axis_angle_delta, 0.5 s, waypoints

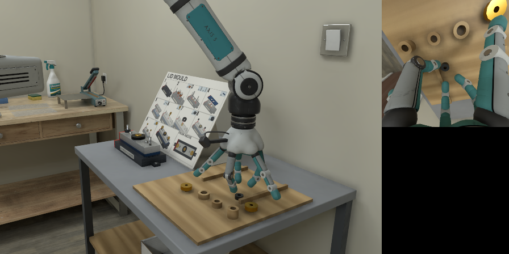R 412 -496 52, 0 0 -100, 99 -11 0, 43, tips 0 -29 146, 109 -35 133, 17 24 146, -17 24 146, -112 -37 129. Base. Camera -347 -787 413, 84 48 -26, 50 -87 1

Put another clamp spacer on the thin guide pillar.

position: 0.0 0.2 -2.4; gripper: 2.8; thumb: 0.0 1.0 0.0; index: 0.4 -0.1 -0.4; middle: -0.3 -0.5 0.0; ring: 0.5 -0.6 0.0; little: 0.0 0.0 0.0
base: 0.0 0.0 0.0
